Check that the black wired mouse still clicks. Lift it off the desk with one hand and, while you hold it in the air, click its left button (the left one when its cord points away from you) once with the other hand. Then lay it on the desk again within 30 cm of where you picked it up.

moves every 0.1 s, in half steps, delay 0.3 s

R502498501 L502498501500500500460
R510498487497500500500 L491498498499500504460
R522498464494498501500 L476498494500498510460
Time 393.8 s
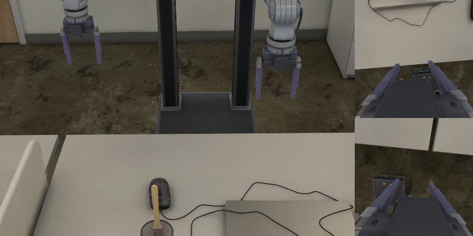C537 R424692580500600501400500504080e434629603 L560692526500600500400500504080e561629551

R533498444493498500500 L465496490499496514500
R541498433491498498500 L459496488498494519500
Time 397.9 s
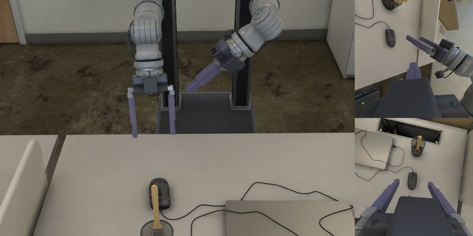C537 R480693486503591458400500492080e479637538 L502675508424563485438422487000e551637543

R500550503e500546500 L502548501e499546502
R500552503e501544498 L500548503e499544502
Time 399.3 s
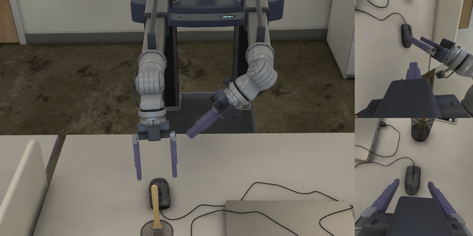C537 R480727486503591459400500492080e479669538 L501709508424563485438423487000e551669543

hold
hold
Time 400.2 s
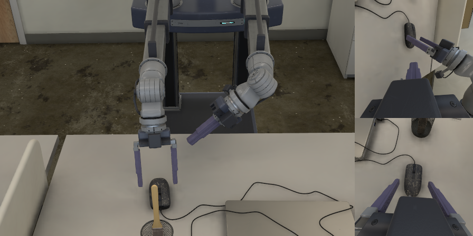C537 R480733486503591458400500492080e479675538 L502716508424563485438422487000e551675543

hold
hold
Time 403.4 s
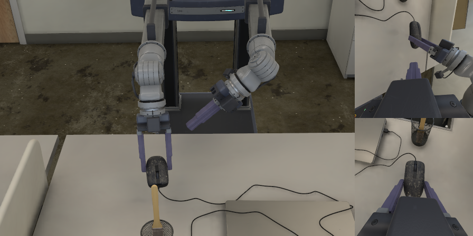C537 R480719486503591458400500492054e479662538 L501702508424563485438422488000e551662543

R501496561 L472506494499524494500
R502496567 L469508491500526493500
R502496570 L467508490500528493500
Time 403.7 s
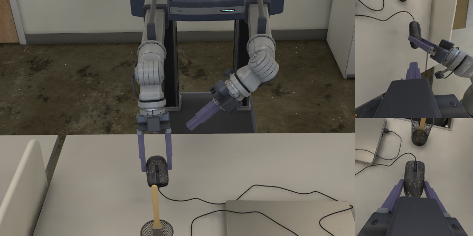C537 R481719489503591458400500492054e479662542 L500702508424563488437423490000e549662540

R503496571 L467508490500530493500
R504496564 L470508492499526494500
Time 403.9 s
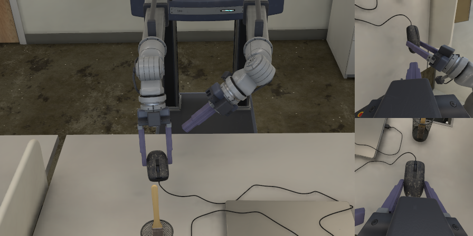C537 R481719494503591458400500492054e479662546 L498703507424565493435424495000e548662537

R503496552 L476506494499522494500
R501496531 L487502497
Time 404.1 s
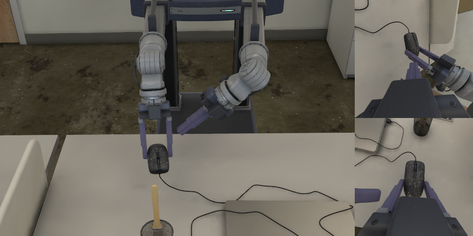C537 R481719503503591458400500492054e479662557 L494704506426567502433426503000e542662528

hold
L500496503500500500500
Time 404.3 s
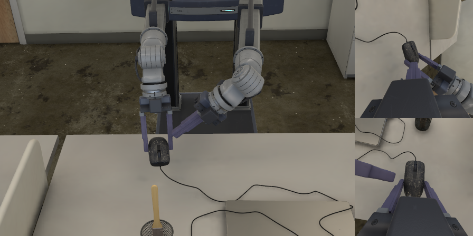C537 R481719508503591458400500492054e479662560 L491705505428569508432427508000e540662525

hold
L499498502
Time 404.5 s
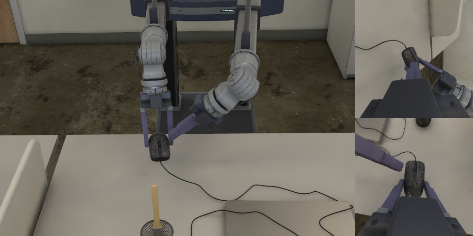C537 R481719512503591458400500492054e479662564 L489706504429570512431428512000e538662522

L490502500500500497500
L481506498499500494500
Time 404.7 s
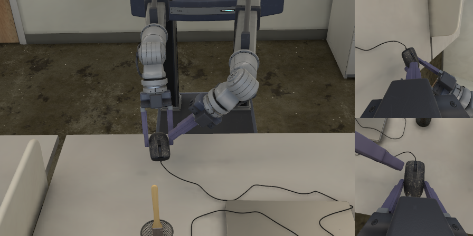C537 R481719511503591458400500492054e479662563 L489706505429569512432428512000e538662522

L478508499498500493500
L481508498498500493500
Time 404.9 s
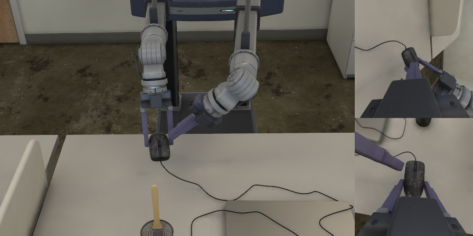C537 R481719511503591458400500492054e479662563 L489706504429570512431428512000e536662522

L487510500499500492500
L493512502499500489500
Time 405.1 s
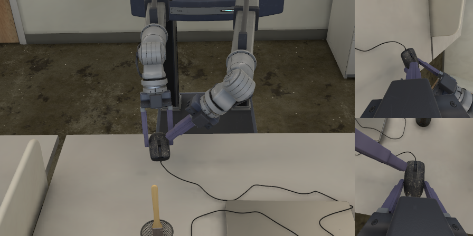C537 R481719511503591458400500492054e479662563 L487707504431571512430430512000e533662522

L498512506499500489500
L500510510497500490500
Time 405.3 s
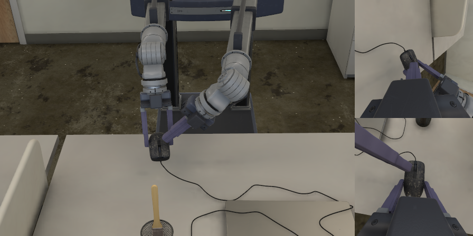C537 R481719511503591458400500492054e479662563 L485708504433573511428432512000e531662522

L500510513497500490500
L500508513499500492500
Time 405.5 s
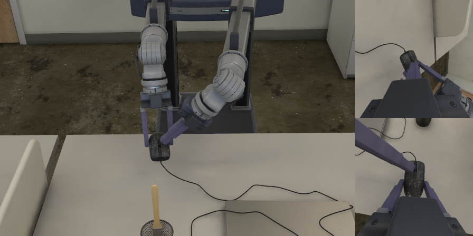C537 R481719511503591458400500492054e479662563 L484710504436576511425435513000e529662522

L500506510498500493500
L498504509499500494500
